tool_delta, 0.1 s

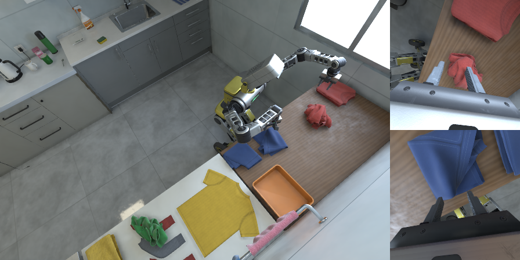R 370 1232 702, 0 100 0, -97 0 -25, 57. L 786 1142 966, 0 100 -1, 74 0 -67, 51. Base. Camera 1345, -12 86 50, 99 14 0

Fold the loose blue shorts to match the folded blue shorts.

R497494507500500485500 L500500500 B500500500
